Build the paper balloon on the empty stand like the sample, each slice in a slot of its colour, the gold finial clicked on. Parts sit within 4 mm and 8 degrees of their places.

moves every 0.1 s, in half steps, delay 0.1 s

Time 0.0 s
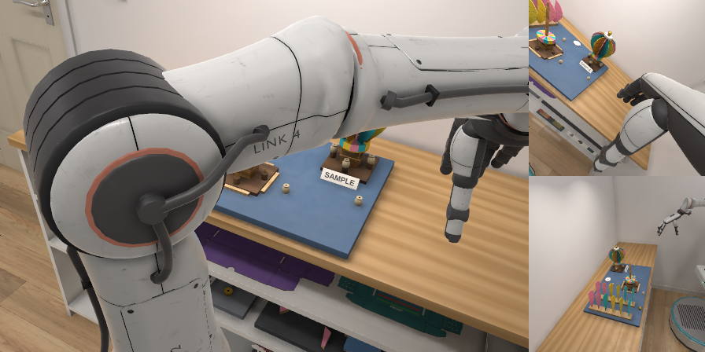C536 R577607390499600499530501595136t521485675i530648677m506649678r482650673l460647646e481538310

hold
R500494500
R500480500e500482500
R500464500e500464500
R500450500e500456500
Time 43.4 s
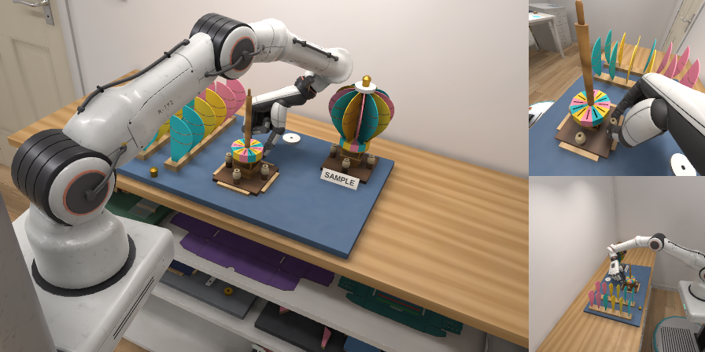C536 R503671514479589459411500545006t521546677i523582678m509564589r486560580l469559572e485578458

Rt500498500i499502500
R500498500t500498500i499503500
R500494502t501492500i499511500m500499506r500500504l501498504
R503490505t500494500i499511500r500498505l500498505
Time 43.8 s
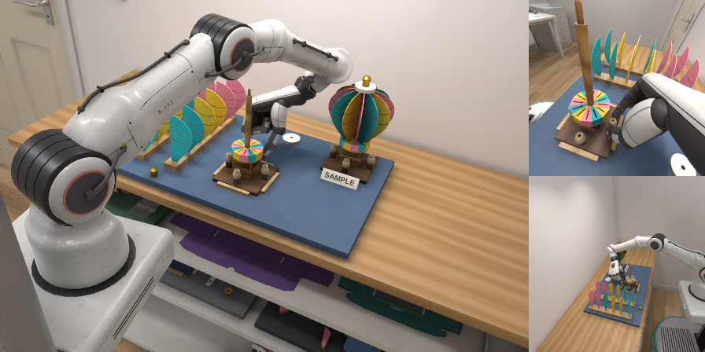C536 R503671515479589459411500545010t521543677i522585678m509563589r486560580l469559572e485578458

R505484511t500496500m500497507r500496506l501498508
R506480517m499499508r500498508l501499506
R506482515m499500507l500500504
R504488509m499501506r500501505l500500502
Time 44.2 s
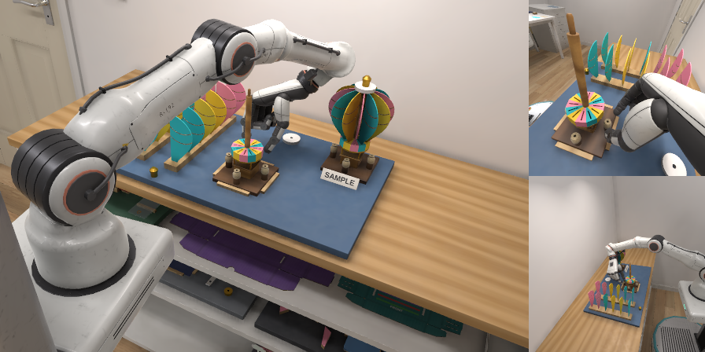C536 R505667518479589459411500545019t521537677i521596678m509561600r486557589l470556581e485581459

R501492504m500500503r500500503l500500502
R500496500m500501503r500500503l501500502
Rm500501502l501500502
Rl501499501
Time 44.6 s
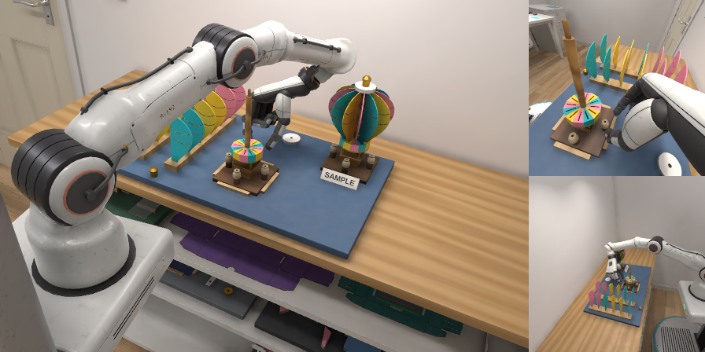C536 R506666519479589459411500545020t521537677i521596678m509561604r486557593l469556583e485583459

R498498500t500503500i500497500l500499501
R496490509501508496500t500508500i500491500
R495482522502518493500t500505500i500494500
R489468540505534488500t500505499i500495499m500500499r500500499l501500499
R487460555506548484500t500501500i500497500m500500501r499500500l501500500
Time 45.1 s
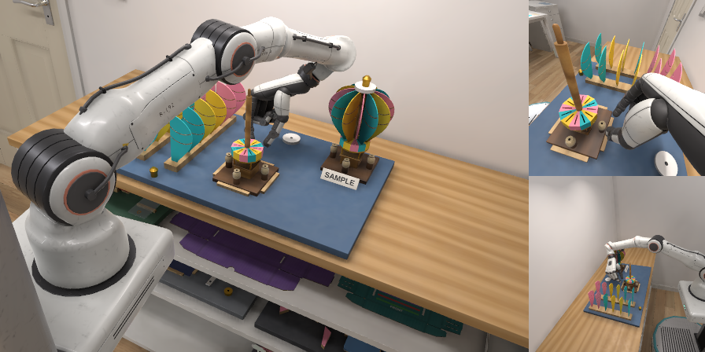C536 R505665522478589461414502551011t521543677i522589678m509562605r486557594l469555584e485580459

R483450564507556480500t500503500i500495500
R482450567507560478500m500500501
R480450567507564478500t500504500
R481454563507564478500t500501500i500498500
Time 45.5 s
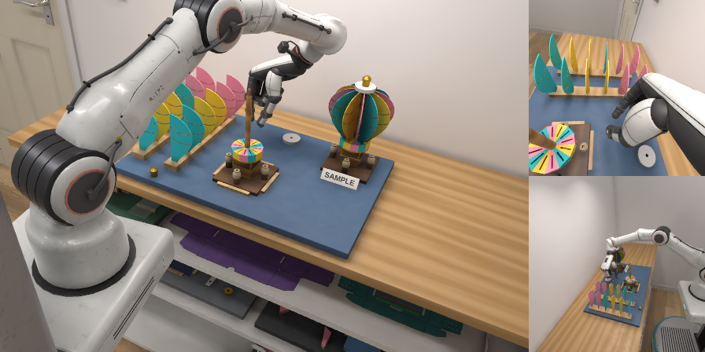C536 R502656536478593471441511580006t521546676i522585678m509562606r485557594l470555584e478562454

R480456559505564478500t500505499i501494499m500500497r500500498l500500498
R479456555505562478500t499500500i500499500m499500500r501500500l500500501
R477460549507558480500t500504499i500497499m500500499r500500499l501500500
R478464543507554480500t500500501i500503501m500500502r500500501l501500501
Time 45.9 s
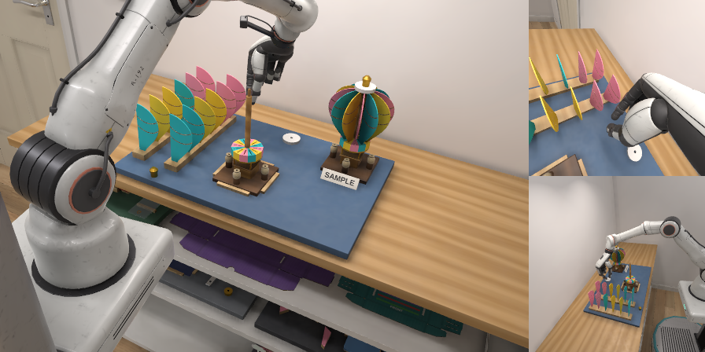C536 R498647549481596481486516598000t521550676i523580678m509562604r486557593l469555584e465546449

R479470538506550482500m500500501
R480474534506544484500
R479478532509540485500
R479480530511538485500i499501500
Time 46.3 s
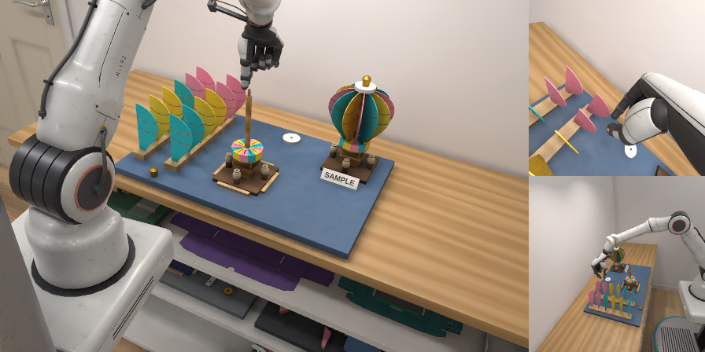C536 R495642559487599490525513596001t521550677i523583678m509562606r486557594l470555584e455539445

R480488526511532487500
R481498521508524490500
R487506514506516492500
R493508506
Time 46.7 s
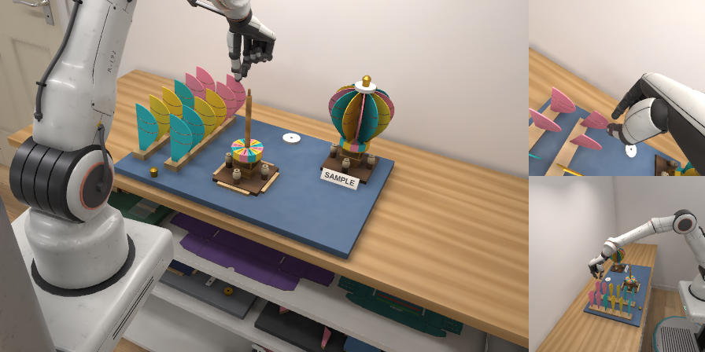C536 R491640565494600499549504587002t521550677i522583678m509562606r486557594l470555585e448536444

R498508500501502498500
hold
hold
hold
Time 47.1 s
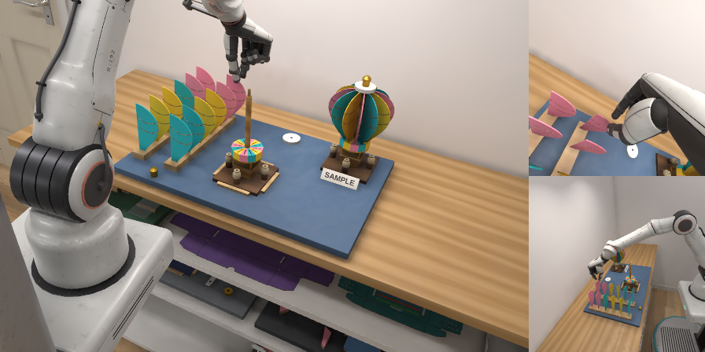C536 R490641567497600500552501586002t521550677i522583678m509562606r486557594l470555585e447536445

hold
R499516496t500504500i500496500
R499532496t500506500i501494500
R500534498t500506500i501494500
R500522498t500506500i501493500
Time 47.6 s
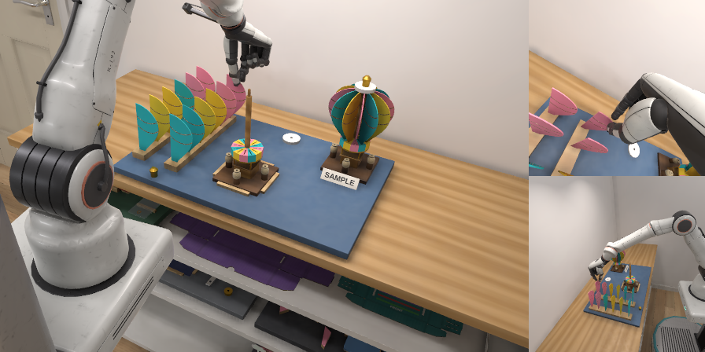C536 R490644566497600500552501586000t521551677i522582679m509562606r486557594l470555585e448537446

R499510496t500502499i500498499
Rt500505498i501494498m500500498r500500499l500500499
R501500498t501509497i502491496m500499495r500500496l500500496
Rt501513496i501493497l501500496
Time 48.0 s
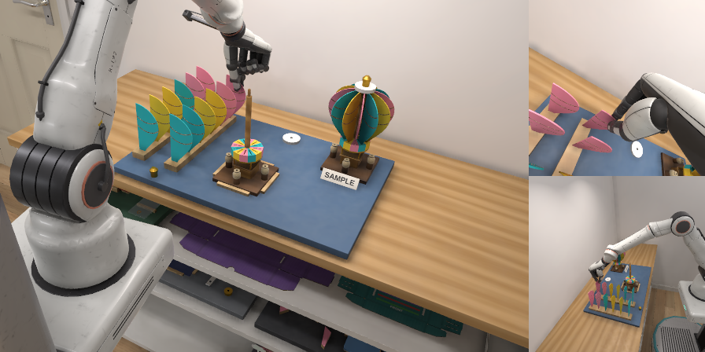C536 R490648566497600500552501586000t521555677i523574678m509562605r486557594l470555584e448538447

Rm500500495r500500496l501501496
R500496498t501512496i501495497m501500495r500500496l501501496
R500488498r500501496
R500476498t501513496m500500496r500501496l501501497
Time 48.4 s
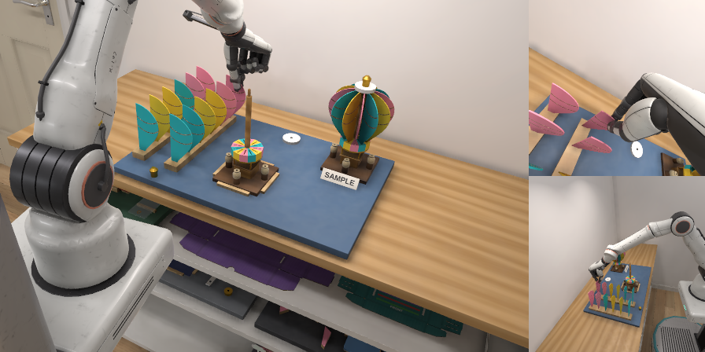C536 R490648566497600500552501586000t521555677i523573678m509562598r486557588l470556579e448538447

R499462496t501510497i501491497m500500496r500501496l500501497
R500456498
R500470498t501508498m500500496r500501496l500501497
hold
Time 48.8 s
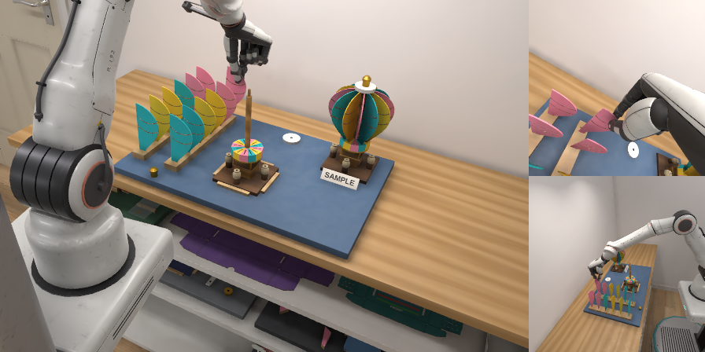C536 R490641566497600501552501586000t521558676i523577679m509561593r486558583l470558575e447536445

Ri502489496m500501497r499502498l500501498
hold
R501498498500502500500m500502498r499502499l500501499
R504494493500508500500
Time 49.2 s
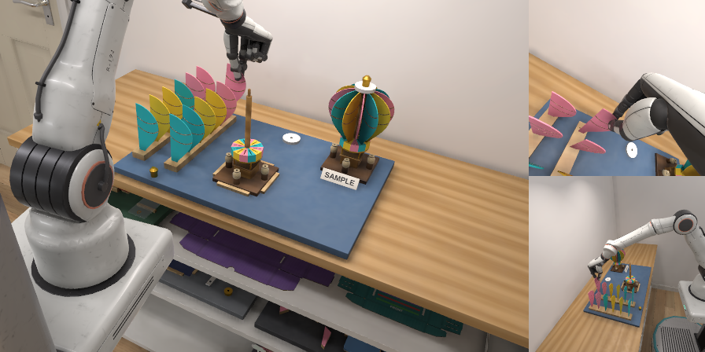C536 R490640566497600500552501586000t521558676i523576678m509563590r486559581l469559573e447536445

R509490485498518500500
R513482476497534503500
R517478469495548503500
R520476464494558501500
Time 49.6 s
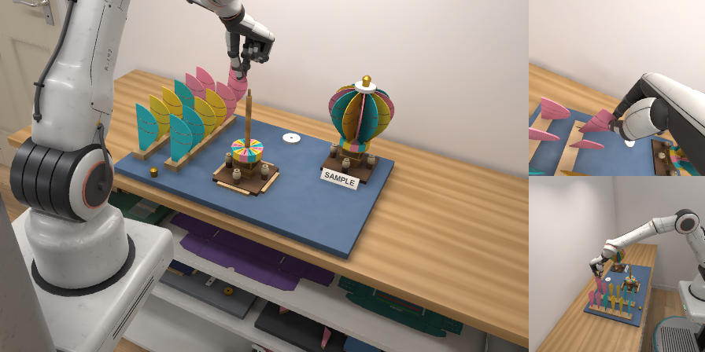C536 R492638563495600500567504574000t521558676i523576678m509564589r486560580l469559572e446535444

R521476462496564501500
R516476459498564499500
R511480456495562497500
R507482455495564497500
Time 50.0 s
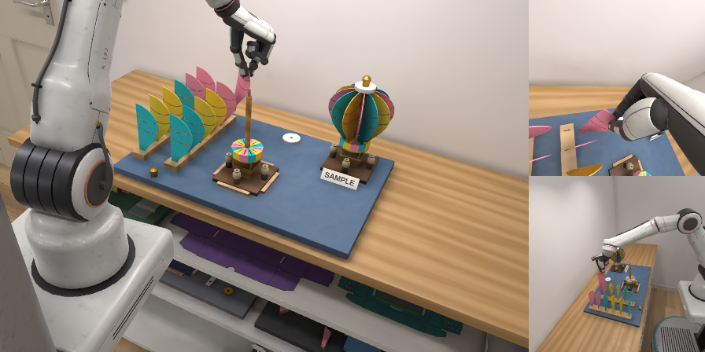C536 R496633555494600501593505536000t521558676i523576678m509564589r486560580l469559572e443534443

R503484454497564497500
R497484449497564497500
R491484449495564497500
R487486448495564497500
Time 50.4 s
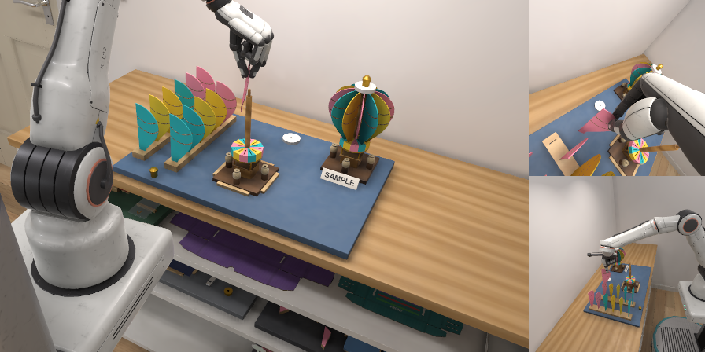C536 R496629545497600503599503488000t521558676i523576678m509564589r486560580l469559572e441535445

R483488449496564499500
R480488445496562499500
R477488444496564499500
R476488446496564499500
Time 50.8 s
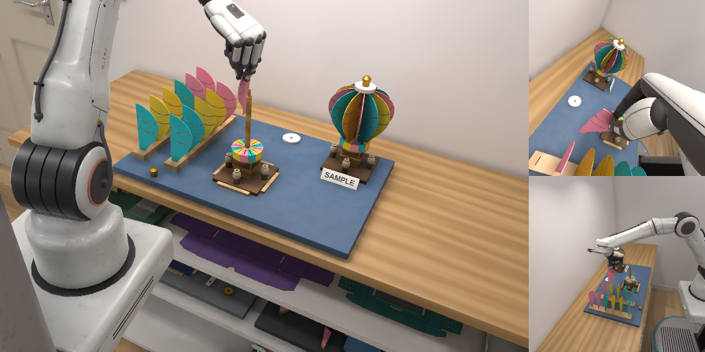C536 R493626534501600503582501443000t521558676i523576678m509564589r486560580l469559572e440537448

R474490447494564500500
R474490447494564500500
R475488449494564501500t502508497r500501499
R475488449494564501500
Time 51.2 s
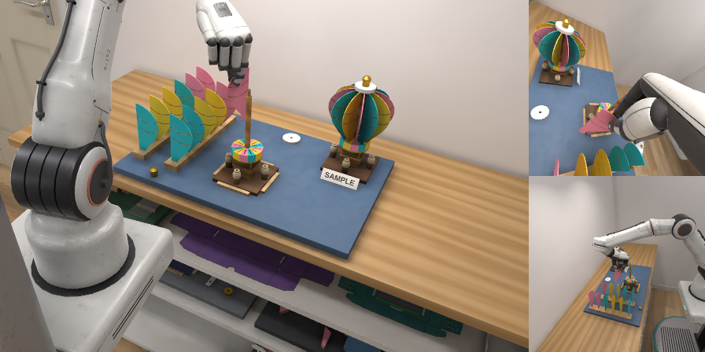C536 R487624523503600500547498412000t521558676i523576678m509564589r486560580l469559572e441539450

R475488449492564502500
R475490451490566502500
R478492454490562502500
R485496458491556504500
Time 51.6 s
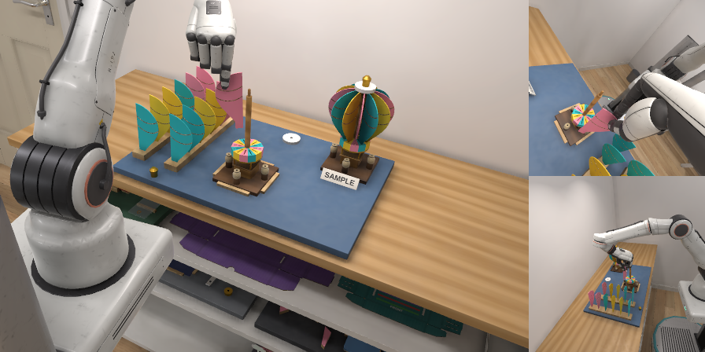C536 R482621514503600495506495400000t521558676i523576678m509564589r486561579l469559572e445540451

R491500463493548504500
R503508472495532503500
R512514481497516503500
R514514488
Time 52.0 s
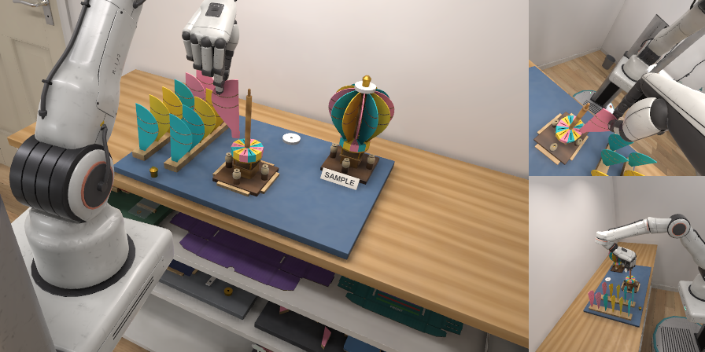C536 R481621506499599490471490405000t521558676i523576678m509564589r486561579l469559572e449541450

R511508493499502502500
R505502497
hold
hold
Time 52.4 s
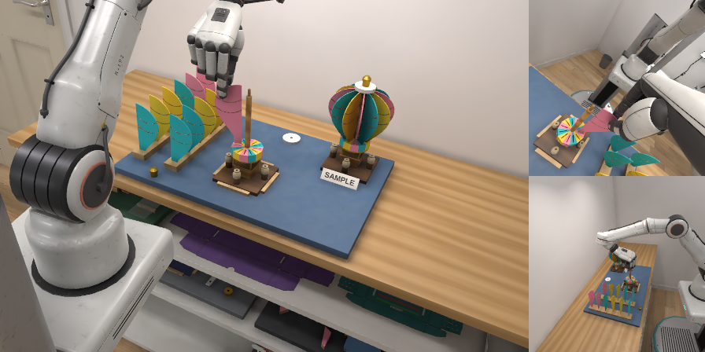C536 R482623505498599489469489405000t521558676i523576678m509564589r486561579l469559572e451542451

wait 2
R500502498
R498506499
R498510499
R500512498
R501514498
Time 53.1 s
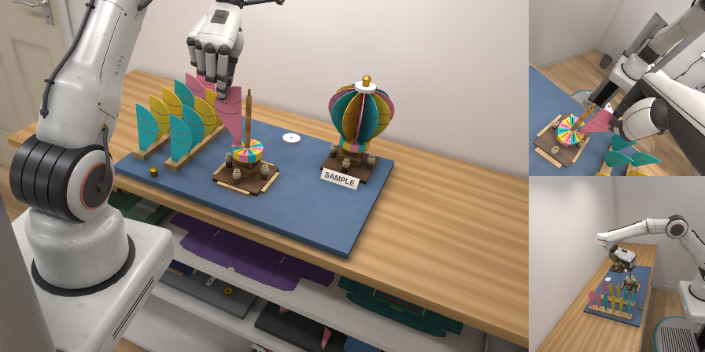C536 R482625505498599489469489405000t521558676i523576678m509564589r486561579l469559572e451542451

R501516496502500500500
R501516496
R499512496
R500506498
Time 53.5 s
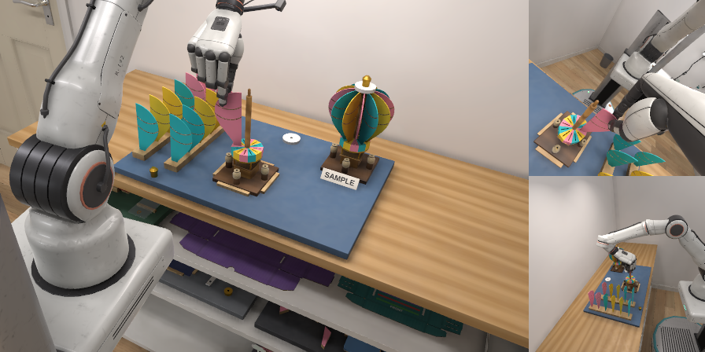C536 R482628505498599490469489405000t521558676i523576678m509564589r486561579l469559572e451542451

hold
hold
hold
Rt502504499i501495498
R499500496t500499500i500499500
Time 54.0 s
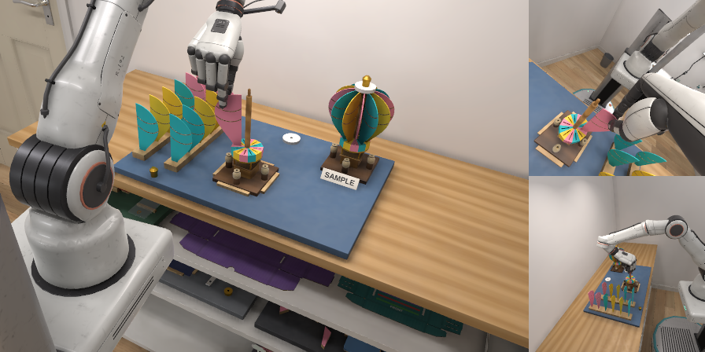C536 R482629505498599490469490405000t521558676i523576678m509564589r486561579l469559572e452543452

Ri500501500
Rt500498500i500501500
Rt500498500i500502500
Rt500498500i499503500
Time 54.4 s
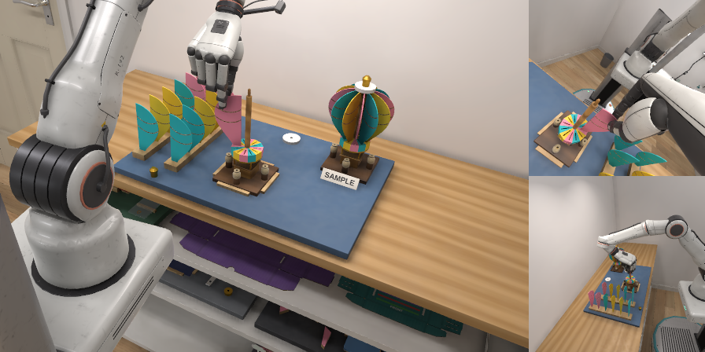C536 R482630505498599490469490405000t521555676i523577679m509564589r486561579l469559572e451542451

R498492499t500494500i499506500m500499506r500498505l501498504
R498482499t500495500l500498504
R496470501500494500500m500498511r500496506l501497508
R490466502500486500500m500500506r500498507l500499505
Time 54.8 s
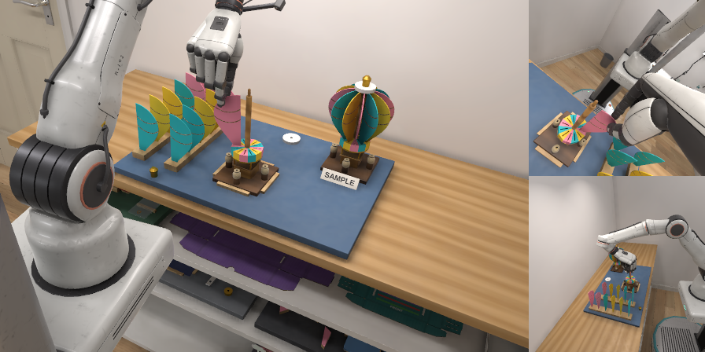C536 R482627505498599490470490405002t521550676i523583678m509563595r486559584l469557576e451542451

R485470508502472501500m499502505r500499506l501500505
R483476513502456501500m499500503r500501505l501500502
R481488515502446501500m500500503r500500503l501500502
R485496520503440503500r500500503l500500502
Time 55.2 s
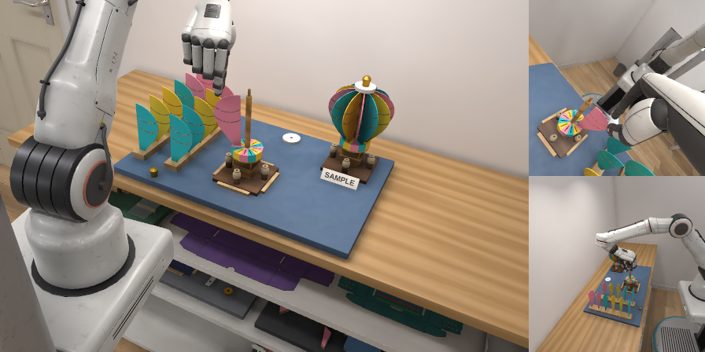C536 R479621508499600491496491400002t521549676i523583679m509563602r486557591l470556582e447540450

R491502523501438504500m500500503l500500502
R496506524501436504500l500499502
R496508526501436504500m500499502l501499501
R499510527499436504500
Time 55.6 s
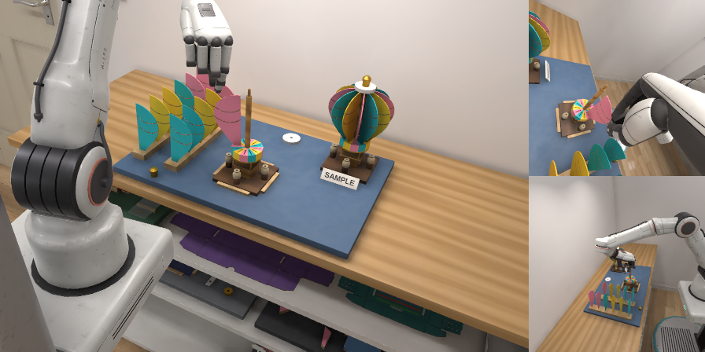C536 R477623513499600491543493410002t521549676i523583679m509562605r486557594l469556584e440537448

R499512527499434502500
R501514527499434502500
R501514527497434503500
R501514529496436501500
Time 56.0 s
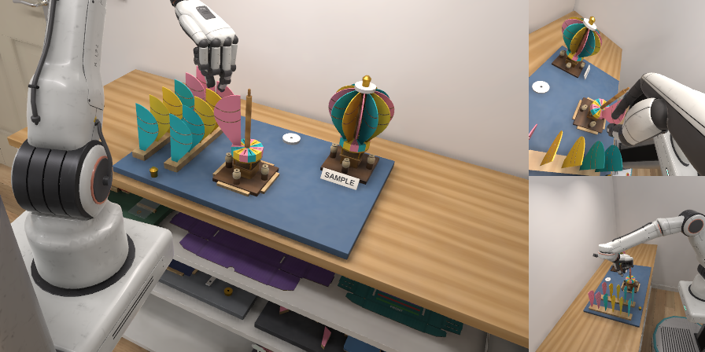C536 R477626519500599488581493442002t521549676i523583679m509562605r486557594l470556584e435534444

R499516529496434501500
R499514527496434501500
R499514527498436500500
R501514529498434499500
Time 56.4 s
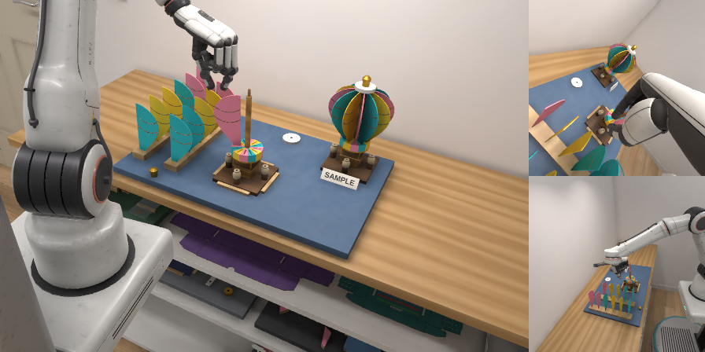C536 R477629526505599484599493488002t521549676i523583679m509562605r486557594l470556584e433530439

R501514529498434499500
R499514527498436499500
R499514527497434497500
R498514525499434496500
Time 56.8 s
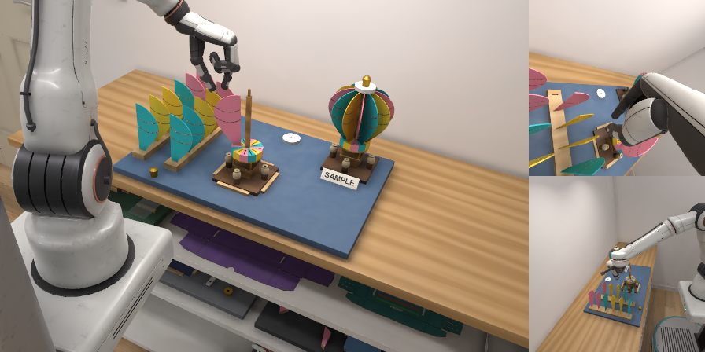C536 R477633532512598484595493532002t521549676i523583679m509562605r486557594l470556584e432527433

R498514525501436496500
R498514523501438496500
R499518519501446496500
R501520512501458498500
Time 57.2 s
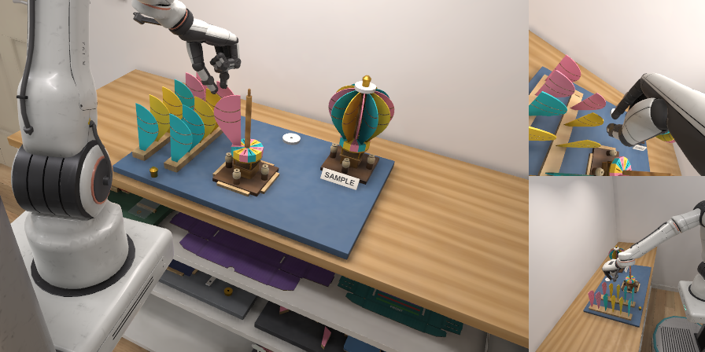C536 R477637540524597490564492577002t521549676i523583679m509562605r486557594l470556584e433525428

R501520506502474500500
R502514501502488501500
R502506500
hold
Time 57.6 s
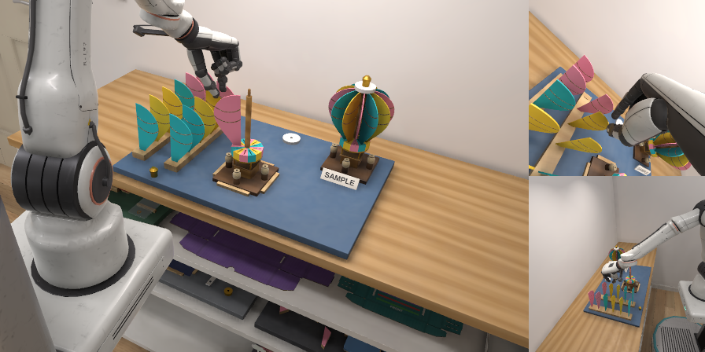C536 R477641542526596494549492587002t521549676i523583679m509562605r486557594l470556584e434525427

hold
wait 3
R503498497
hold
hold
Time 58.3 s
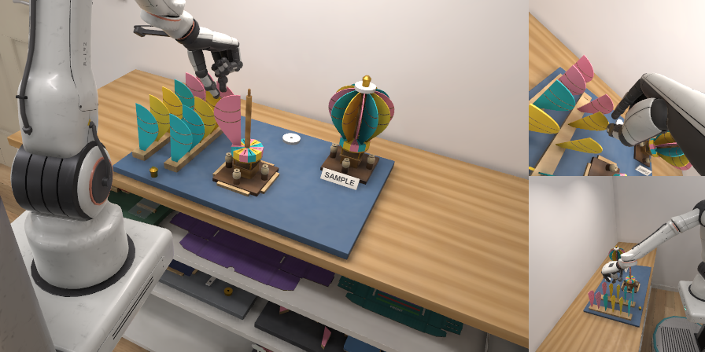C536 R477641542525597495550492586002t521549676i523583679m509562605r486557594l470556584e435525427

hold
R501516496t500504501i500494500
R501532496
R501534498t500505500i501493500
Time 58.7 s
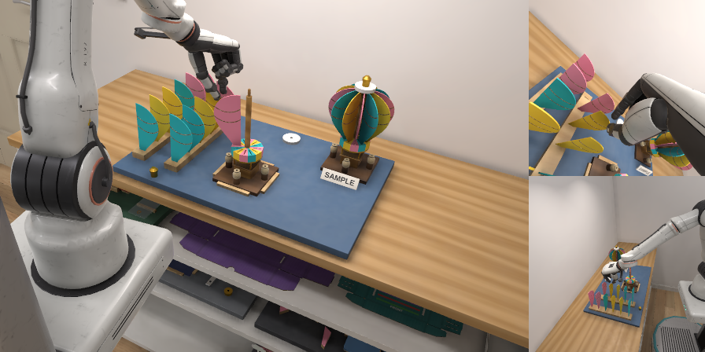C536 R477644541525597495550492586000t521551677i522581679m509562605r486557594l470556584e435525428

R500522500t500506499i501494499
R500512498t500506499
Rt500501500i500498500
Rt501503499i501495499m500500499r500500499
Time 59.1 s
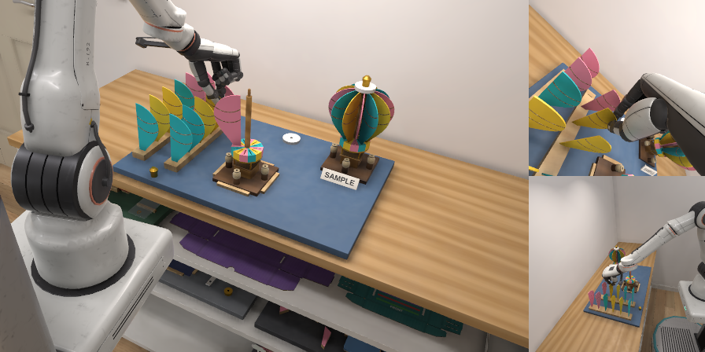C536 R477648542525597495550492586000t521556677i523576679m509562605r486557594l470556584e435526431

Rt501506498i502490497m500500496r500500496l500501497
Rt501509497i502489496m500499495l501500496
R501496496m500500495r500500496l501501496
R501488498t501511497i501489497m500500495r500500496l501501496
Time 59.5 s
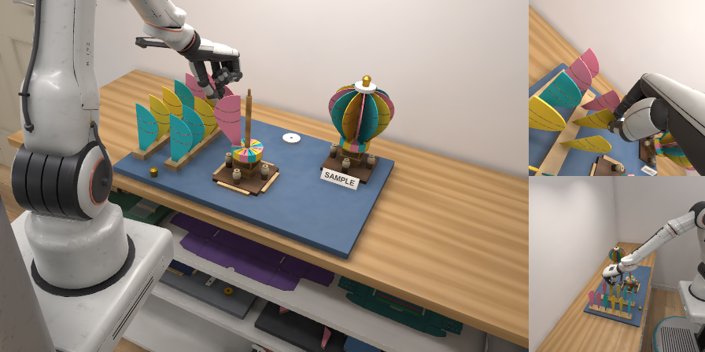C536 R477648541525597495550492586000t521556677i524574678m509561601r486557590l470556581e435526431

R501476498m500500496r500500496
R500462498m500500496r500501496l500501497
R500456498m500500496r500501496l500501497
R500468498
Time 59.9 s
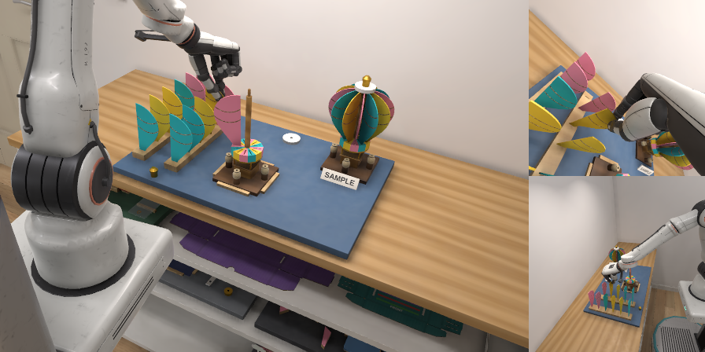C536 R477642541525597495550491586000t521556677i523574679m509562596r486558585l470558577e435525428

Rm500500496r499501496l500501497
hold
Rm500501497r500501497l500501497
R501498498500502500500m500502498r500502498
R503496495500510500500
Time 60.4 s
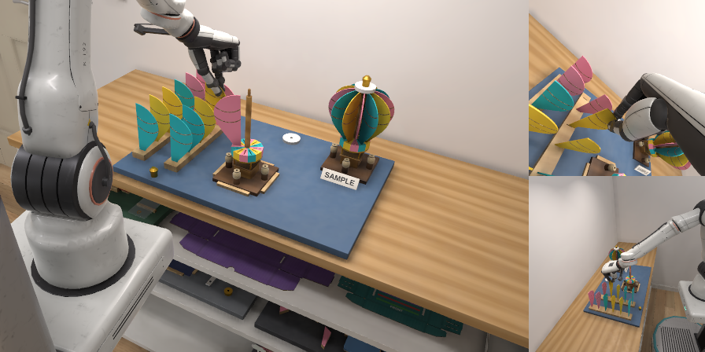C536 R477640541525597495550492586000t521556677i523574679m509562591r486558581l469559573e434524427

R504492491500520502500
R505488486501536504500
R508484483501550504500
R512484481500558506500
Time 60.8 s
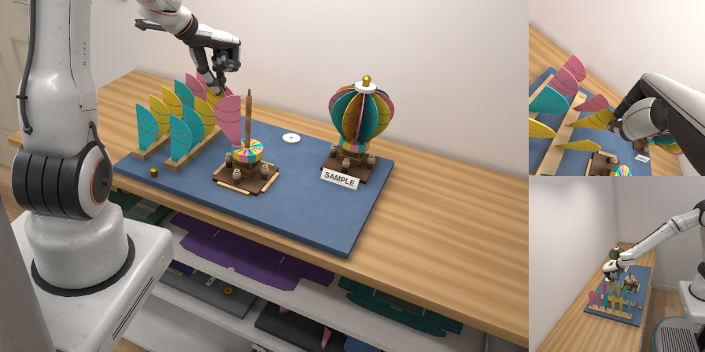C536 R478639540523597492563492577000t521556677i523574679m509564590r486560580l469559572e434525428

R512482481500562506500
R511484479500564506500
R511486477501564504500
R510486475501564504500
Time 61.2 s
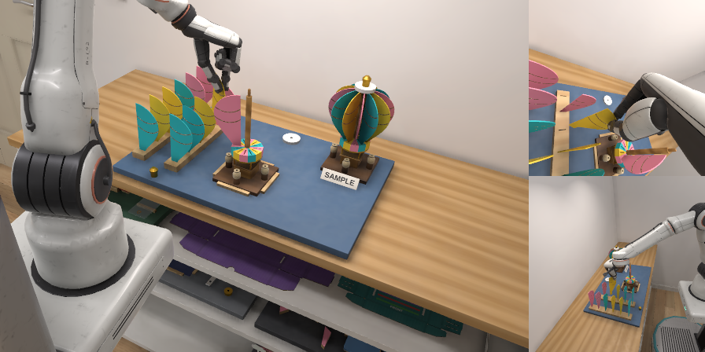C536 R480635536512598485591495541000t521556677i523574679m509564590r486560580l469559572e433528434

R508486475500564506500
R509488477501564506500
R508488475501564504500
R508488473501562504500
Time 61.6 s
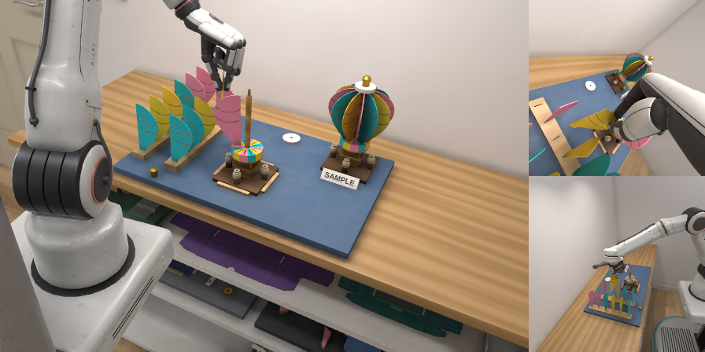C536 R481633531501599484600498493000t521556677i523574679m509564590r486560580l469559572e435532442

R506488474501564504500
R506490474501564504500
R504490474501564504500
R502488475501566506500
